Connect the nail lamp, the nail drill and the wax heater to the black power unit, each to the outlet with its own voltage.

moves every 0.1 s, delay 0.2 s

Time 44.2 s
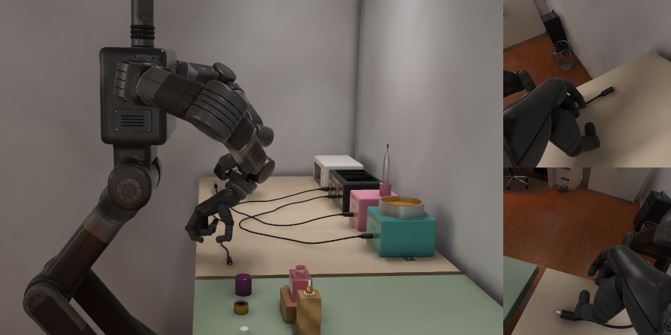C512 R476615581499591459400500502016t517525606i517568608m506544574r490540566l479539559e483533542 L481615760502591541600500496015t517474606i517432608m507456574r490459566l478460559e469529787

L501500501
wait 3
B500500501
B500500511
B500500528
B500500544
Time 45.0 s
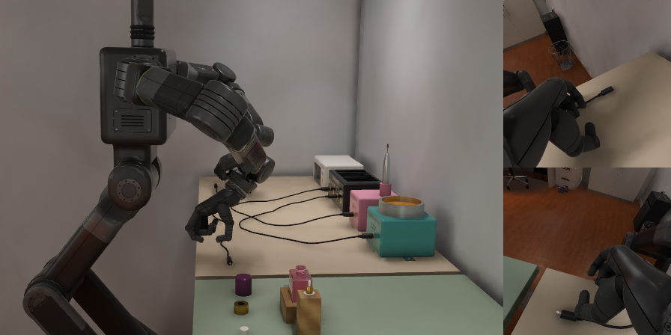C512 R476615581499591459400500502016t517525606i517568608m506544574r490540566l479539559e483533542 L481615761502591541600500495015t517474606i517432608m507456574r490459566l478460559e469529787

B501500546
B501500536
hold
hold
hold
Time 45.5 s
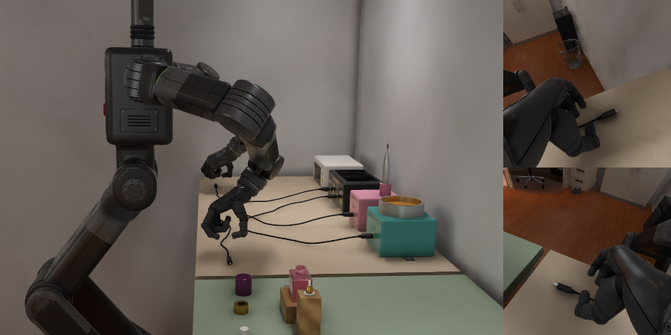C512 R486615589505591459401500489016t517525606i517568608m506544574r490540566l479539559e498533550 L468615767497591540600500508015t517474606i517432608m507456574r490459566l478460559e453529791

hold
hold
R500500499 L500500501
R501505492 L499505508
R502511484 L498511515500499500500
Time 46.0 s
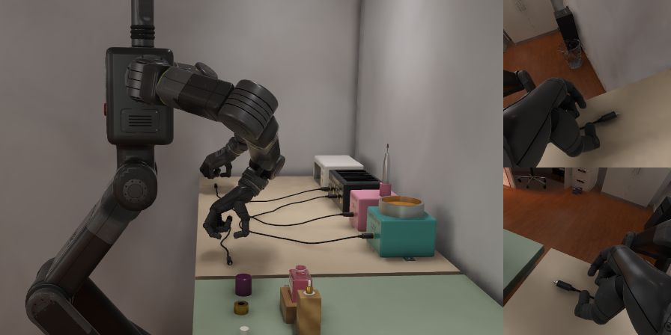C512 R486615589505591459401500489016t517525606i517568608m506544574r490540566l479539559e498533550 L468615767497591541600500508015t517474606i517432608m507456574r490459566l478460559e453529792

R502517480 L496516520500498500500
R502519481 L497518518
R502519488 L498518513500499500500
R501518494 L499518506
R501515498 L500515502
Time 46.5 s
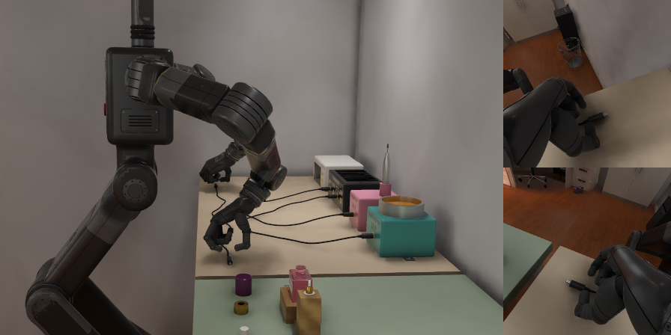C512 R487621582504591459401500489016t517525606i517568608m506544574r490540566l479539559e495535548 L467622774496591540599500510015t517474606i517432608m507456574r490459566l478460559e450531792

R500511499t500503500i500497499 L500511500t500497500i500503500
R500506500t501505500i501494499 Lt500495500i500505500
R499502500
Li501504501
Ri500496501 L500501500i500504501
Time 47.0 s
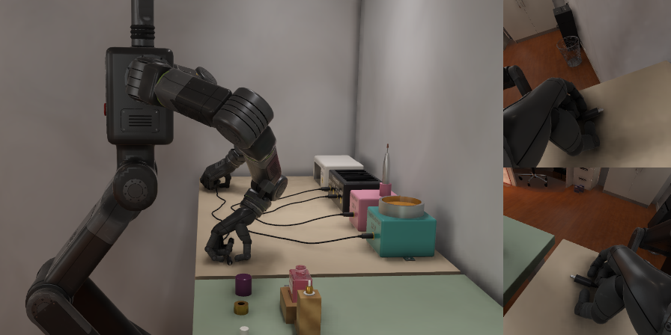C512 R487627581505591459401500489012t518528606i518564607m506544574r490540566l479539559e496537549 L467627775496591540599500511011t518472606i518435607m507456574r490459566l478460559e452533791

R500501499t499502501i500496501 Lt499498500i500504500
Rt499503501i500496501 Lt499498500i500505500
R501501499500501500500t499504500i500496500 Lt500497500i501505500
Rt499504500i500495500 Lt500497501
Rt499504500 Lt500496501
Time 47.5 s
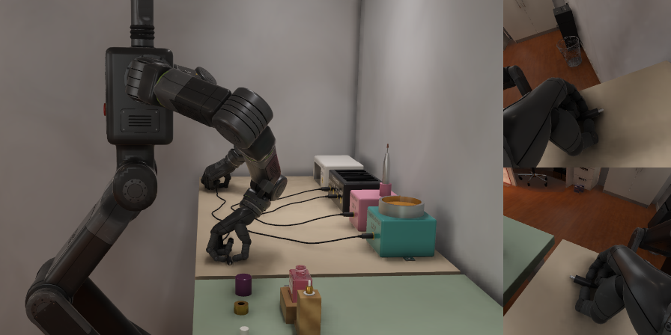C512 R487627581505591459401500489005t518531606i518559608m507544574r490540566l479539559e495537549 L467627775496591540599500511005t518468606i518441607m507456574r490459566l478460559e452533791

Rt499501499i500499499 Lt500498499i500502499r500500499
Rt500504497i501496497m500500498r500501498l500501498 Lt500495497i501505497m500500497r500500497l501500498
R500499500t500508496i501493496m500500497r500500497l501500497 L499499500t500493495i501508495
R500494500m500500497 L500493500t500493496m500500497r500500497l501500497
R500488500500498500500t501508497i502491496m500500497r500500497l501500497 L500488500500502500500t500494498i501507497m500500497r500500497
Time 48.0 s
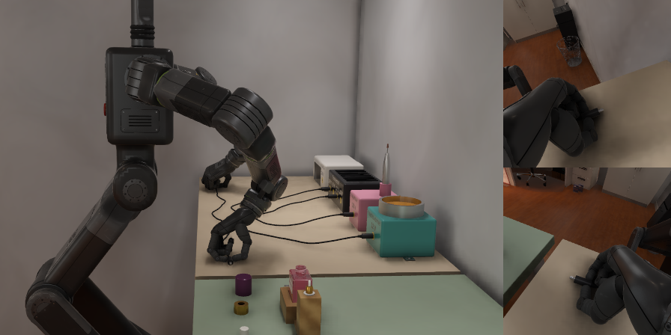C512 R487627581504591459401500490002t518534605i519557607m507544573r490540565l479539558e495537548 L467627775496591540599500511002t518466605i519443607m507456572r490459565l479460558e452533791

R499485500500494500500t500505498i501494497m500500497r500500497 L500486499500505500500t500497500i501505499m500500497l500500498
R500483503500489500500t501503499i501496499m500500497l500500498 L501485499500509500500t500498500i501504499m500500497r500500497l500500498
R503483508500486500500t500503499m500500497r500500497l500500498 L503484500500512500500m500500497l500500498
R510483519501483498500m500500497l500500498 L509483499500515500500m500500497r500500497l500499498
R517485533501481497500m500500497r499501498l500501498e527497528 L517485499501517501500t500497498m500500497l500499498
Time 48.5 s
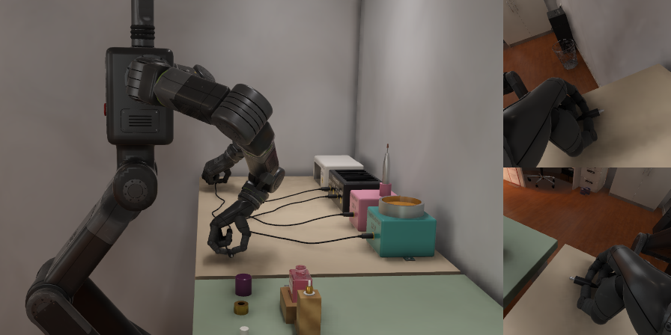C512 R487621581508591460402500481002t518534606i519557608m507544568r491540561l479539555e495535548 L467622775499592540600500503002t518466606i519443608m507456568r490460561l479460555e450531792

R523487544501480496500e534499540 L525487498501519501500
R527490550502481495500m500501498r499501499l500501499e535500548 L531490499500520500500m500499498r500499499l500499499
R528492551503482495500e531500548 L534492498500520500500e520493490
R527493552503483495500 L535492498500519500500e520492491
R527492551503482496500r500501499l500501499 L535491497500519500500r500499499
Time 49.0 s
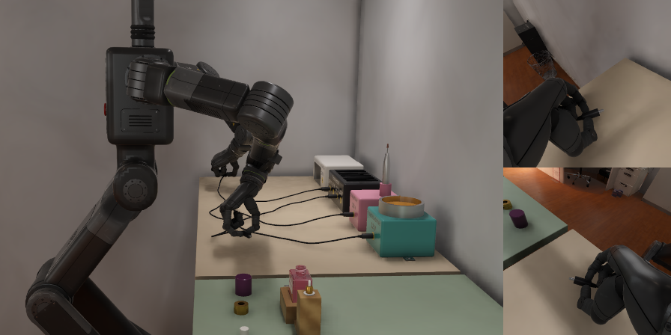C512 R497615599525591467412506452002t518534606i519557608m507545564r490541558l479541552e507534562 L478616774511592539596500474002t518466606i519443608m507456564r490459558l478459552e454529791

R527492551504482496500 L535491498500519500500
R527493550504482496500 L534492498500519500500
R527493550504482496500 L534492498500519500500
R528494551505482496500 L534493498500520500500
R528496551505482496500 L535495497500520499500
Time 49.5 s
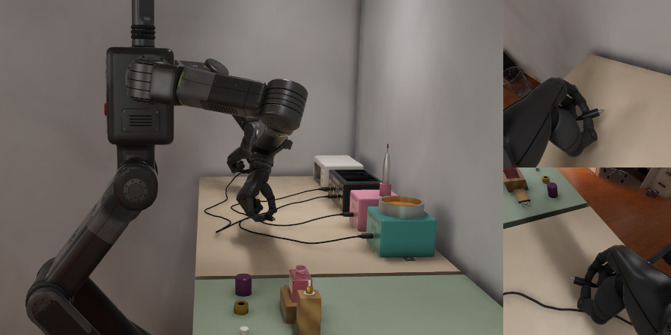C512 R511612624538591481430515430002t518534606i519557608m507545564r490542557l478542551e517534584 L495612774521592534584500446002t518466606i519443608m507455563r490458557l478459552e463526787

R528499550505482496500t501503499i500495497r500501499 L535498498500519499500
R527502550505482497500 L535500497500519499500
R528504550506482497500 L535502498500519500500
R528505550506482498500t501504498i501495497m500500499 L535504497500520500500e507504495
R528506549506482498500t501505497i501494496 L534505498501519500500e506507495
